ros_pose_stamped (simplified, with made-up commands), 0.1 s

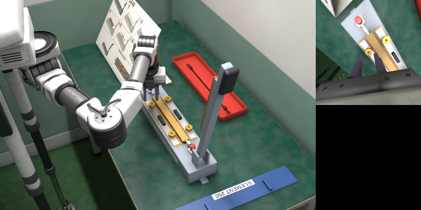R 582 -17 121, 1 0 -100, 97 -24 1, 32. Base. Camera 359 -1028 1055, 17 71 -69, 96 -27 -3
pose: {position: {x: 0.5816, y: -0.0171, z: 0.1205}, orientation: {x: 0.788, y: 0.616, z: 0.002, w: 0.002}}
gripper: {position: 0.0323}
base: {forward: 0.0000, left: 0.0000, turn_left: 0.000}

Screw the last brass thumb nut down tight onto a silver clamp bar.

pose: {position: {x: 0.5606, y: -0.0379, z: 0.1634}, orientation: {x: 0.762, y: 0.648, z: 0.003, w: 0.000}}
gripper: {position: 0.0604}
